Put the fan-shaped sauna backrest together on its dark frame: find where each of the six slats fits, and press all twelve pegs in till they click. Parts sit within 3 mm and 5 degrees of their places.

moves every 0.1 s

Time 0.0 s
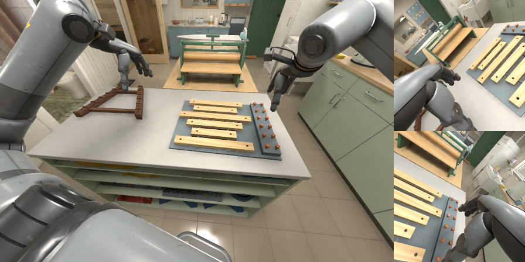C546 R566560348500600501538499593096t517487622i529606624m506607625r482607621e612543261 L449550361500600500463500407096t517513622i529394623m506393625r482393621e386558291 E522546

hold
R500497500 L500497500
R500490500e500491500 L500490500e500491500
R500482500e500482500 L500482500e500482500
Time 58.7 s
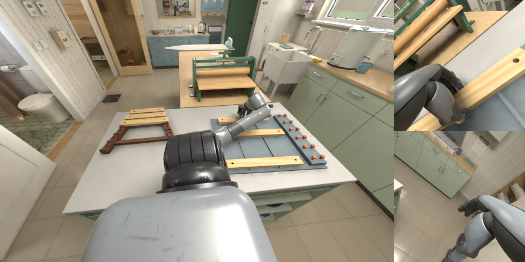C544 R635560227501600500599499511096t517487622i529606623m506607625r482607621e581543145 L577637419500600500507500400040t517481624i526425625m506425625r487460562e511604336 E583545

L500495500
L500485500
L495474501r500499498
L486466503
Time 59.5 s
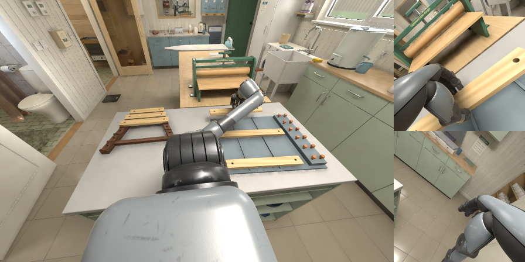C544 R635560227501600500599499511096t517487622i529606623m506607625r482607621e581543145 L560620422500600502508502400040t517482624i526425625m506425625r487458557e500604337 E583545

L446499507502499500500e461505493
L446499505502499500500e463505489
L446500503502500501500e465505487
L446500502502499501500e466504485
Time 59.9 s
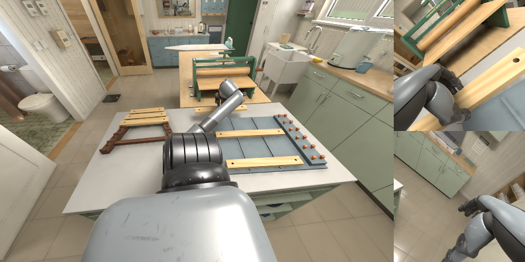C544 R635560227501600500599499511096t517487622i529606623m506607625r482607621e581543145 L536620425500600506508506401040t517482624i526425625m506425625r487458556e484606333 E583545

L446500501502499501500
L446499500502499501500
L446500498503499500500
L447500496
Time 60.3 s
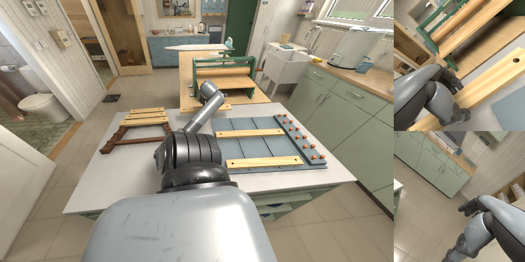C544 R635560227501600500599499511096t517487622i529606623m506607625r482607621e581543145 L512620425499600509510509401040t517482624i526425625m506425625r487458556e470608325 E583545

L446500494502500501500e470499478
L446499493502499501500e471497476
L446499492502499501500e475498475
L447500490502499501500e477498474
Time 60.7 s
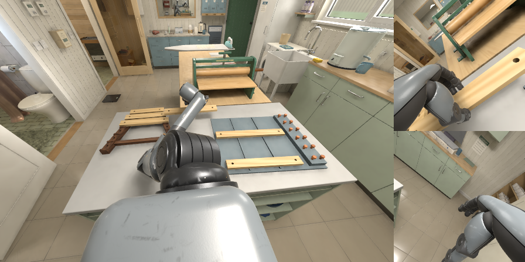C544 R635560227501600500599499511096t517487622i529606623m506607625r482607621e581543145 L488620422498599512510513401040t517482624i526425625m506425625r487458556e458607314 E583545

L448501488502499500500e478497472
L448500487503499500500
L448499486
L449499484502500501500
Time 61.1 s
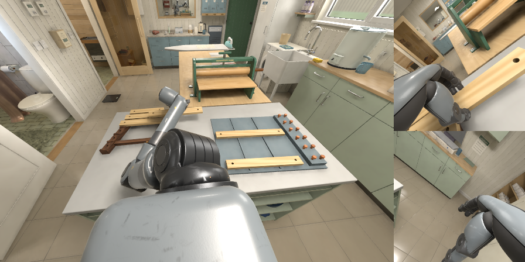C544 R635561227501600500599499511096t517487622i529606623m506607625r482607621e581543145 L465620417498599516511516402040t517482624i526425625m506425625r487458556e449605302 E583545

L449500483502500500500
L449500482502499500500
L450500480502499501500
L451501478502499501500
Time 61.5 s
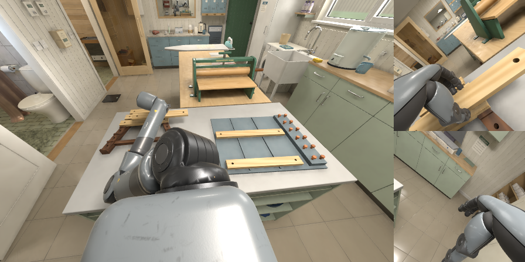C544 R635561227501600500599499511096t517487622i529606623m506607625r482607621e581543145 L442620409497598519512519403040t517482624i526425625m506425625r487458556e443602290 E583545

L452502478502499500500
L455504478502500500500
L462505481e500499483
L473504486e504504491
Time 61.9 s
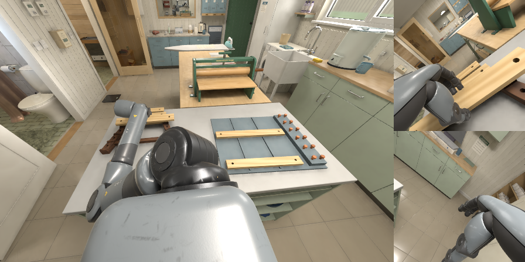C544 R635560227501600500599499511096t517487622i529606623m506607625r482607621e581543145 L423622400497598522512522403040t517482624i526425625m506425625r487458556e440600280 E583545

L486503493
L494501497
L499500499
hold
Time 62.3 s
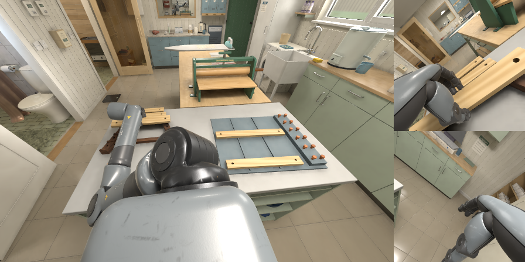C544 R635560227501600500599499511096t517487622i529606623m506607625r482607621e581543145 L419622398497598522512522403040t517482624i526425625m506425625r487458556e441600279 E583545

hold
L501503499
L501506498
L501509495
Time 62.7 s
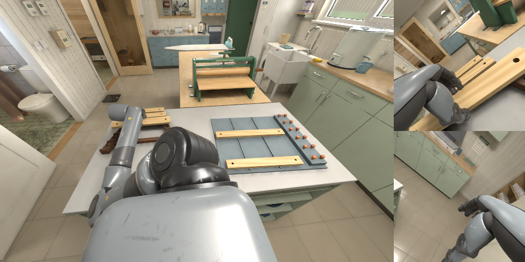C544 R635560227501600500599499511096t517487622i529606623m506607625r482607621e581543145 L419624397497598522512522403040t517482624i526425625m506425625r487458556e441601278 E583545

L501511493e509509496
L500511495e512512499
L500510497e510510501
L501508499e508508502
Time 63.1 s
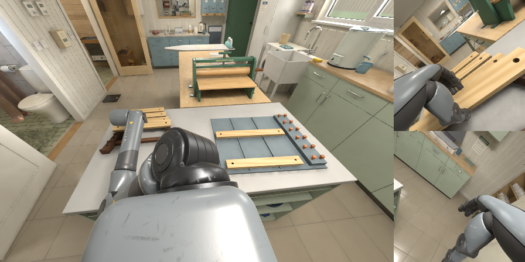C544 R635560227501600500599499511096t517487622i529606623m506607625r482607621e581543145 L419629396497598522512522403040t517482624i526425625m506425625r487458556e445605277 E583545

L500507500e508507503
L500505500e507507503
L500503499e507506503
L500501498e507506502
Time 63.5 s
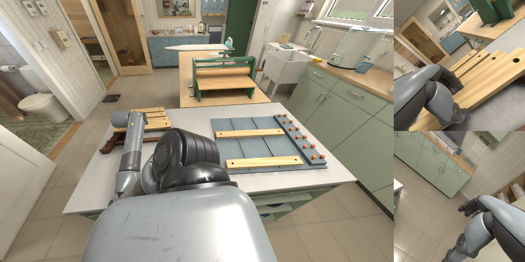C544 R635560227501600500599499511096t517487622i529606623m506607625r482607621e581543145 L419631395497598522512522403040t517482624i526425625m506425625r487458556e449608278 E583545

L500500498e507505502
L500500498497500499500e504504506
L500500499495500499500e501502509
L500500500494500499500
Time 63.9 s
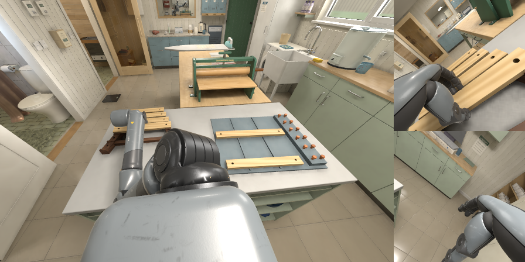C544 R635560227501600500599499511096t517487622i529606623m506607625r482607621e581543145 L419632395498599517512517402040t517481624i526425625m506425625r487458556e451609280 E583545

L500501501493500499500t501487497i500507499m500506498r500499500
Lt500496500i500502500m500502500
Lt500501500i500499500m500499500r500501500
Lt500501500i500499500m500499500r500501500
hold
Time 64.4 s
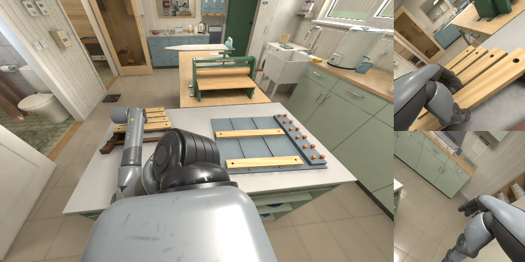C544 R635560227501600500599499511096t517487622i529606623m506607625r482607621e581543145 L419632395499599512512512402044t516483624i526423625m506423625r487459556e449608283 E583545

L500499500t500501500
L500498501t500503500i500498500m500497500
L500497501i500497500
L500496501i500498500
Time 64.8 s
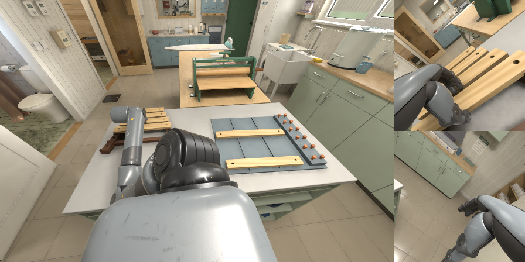C544 R635560227501600500599499511096t517487622i529606623m506607625r482607621e581543145 L419631395499599512512512401048t516485624i526421625m506420625r487458556e449608283 E583545

Lm500499500
Lt500501500m500501500r500500503
Lr500501505
Lr500502506
